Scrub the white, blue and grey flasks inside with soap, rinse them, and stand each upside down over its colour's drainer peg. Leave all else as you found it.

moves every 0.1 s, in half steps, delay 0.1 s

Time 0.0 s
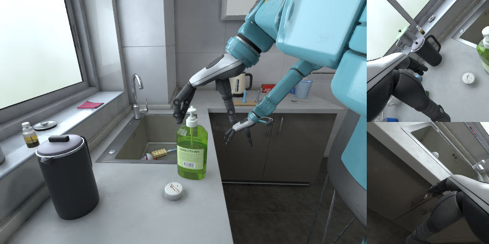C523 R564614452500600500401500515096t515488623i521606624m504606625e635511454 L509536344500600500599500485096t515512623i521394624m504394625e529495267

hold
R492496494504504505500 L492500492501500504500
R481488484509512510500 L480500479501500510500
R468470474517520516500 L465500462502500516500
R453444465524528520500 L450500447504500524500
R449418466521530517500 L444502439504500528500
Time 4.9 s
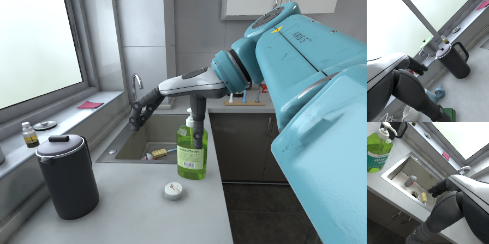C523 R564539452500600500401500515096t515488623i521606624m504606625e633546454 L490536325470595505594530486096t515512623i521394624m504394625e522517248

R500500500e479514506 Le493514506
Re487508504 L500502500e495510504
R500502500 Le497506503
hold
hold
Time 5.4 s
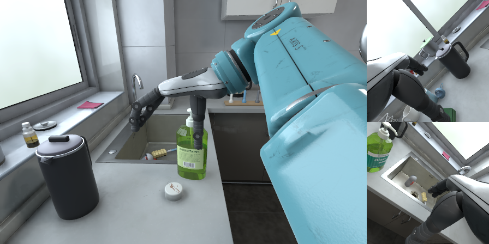C523 R564539452500600500401500515096t515488623i521606624m504606625e628550455 L490536325470595505594530486096t515512623i521394624m504394625e521520249

hold
hold
hold
hold
hold
B503495501
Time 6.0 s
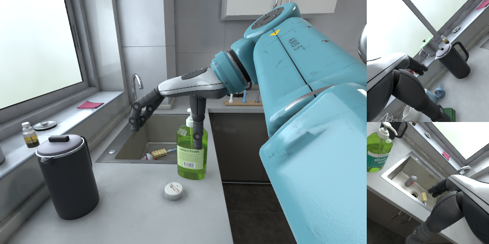C523 R564539452500600500401500515096t515488623i521606624m504606625e627550455 L490536325470595504594530486096t515512623i521394624m504394625e521520249

B509485504
B516474506
B522465508
B527457511
B531451512
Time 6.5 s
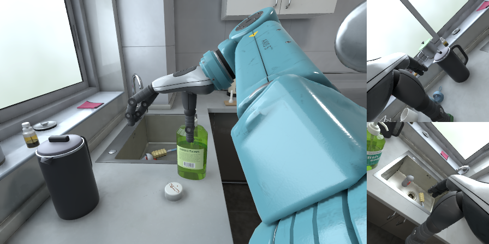C523 R557539462500600500401500513096t515488623i521606624m504606625e620550466 L485536333470595504594531487096t515512623i521394624m504394625e517520258

B533448513
B533448513
B531451512
B528455511
B524462510
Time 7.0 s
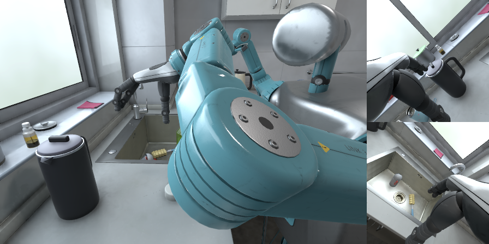C523 R537539489500600500400500508096t515488623i521606624m504606625e599550496 L470536357470595502595530492096t515512623i521394624m504394625e506520283

B519471508
B512481505
B505491502
hold
hold
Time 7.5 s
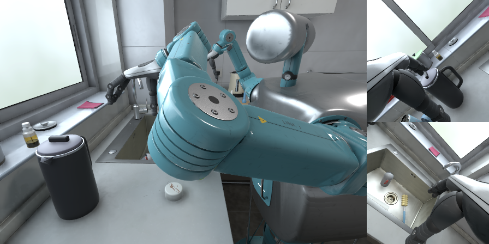C523 R525539502500600500400500505096t515488623i521606624m504606625e588550511 L462536368470595502595530494096t515512623i521394624m504394625e500520296

hold
hold
hold
hold
L487508483499500498500
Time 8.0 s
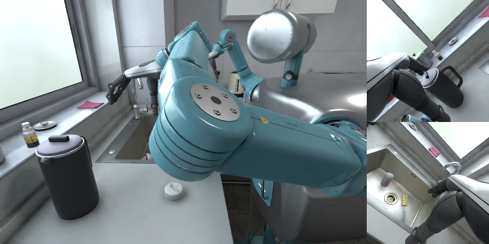C523 R526539502500600500400500506096t515488623i521606624m504606625e588550511 L463536368470595502595530494096t515512623i521394624m504394625e501520296

L473516462498498494500
L456526437499496490500
L443532422498498486500
L436538412498498486500
L435540406498496486500
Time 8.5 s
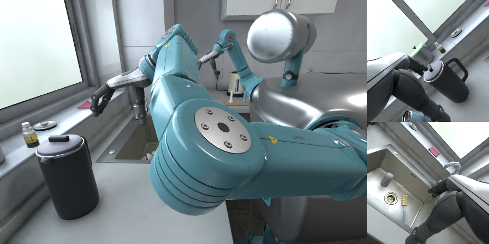C523 R526539502500600500400500506096t515488623i521606624m504606625e588550511 L455541356476597500597524496096t515512623i521394624m504394625e502526287

L436542402499496488500e521528449
L436542402499496488500e521526455
L438542401499498488500e520522461
L438542403499498490500
L439542400502496491500
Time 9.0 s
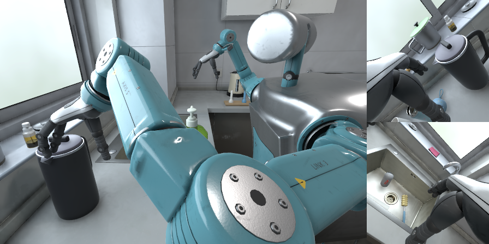C523 R526539502500600500400500506096t515488623i521606624m504606625e588550511 L438552331489599499599511498096t515512623i521394624m504394625e507533274

L441546400502496491500
L443546399500498492500
L446544401500498494500
L449542404501496496500
L455540413501496496500
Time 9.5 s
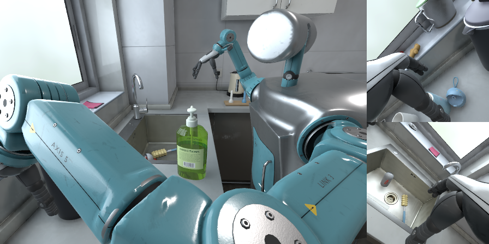C523 R526539502500600500400500506096t515488623i521606624m504606625e589550511 L423564304497600500600503500096t515512623i521394624m504394625e509539271

L465532433
L477524453
L489512474
hold
hold
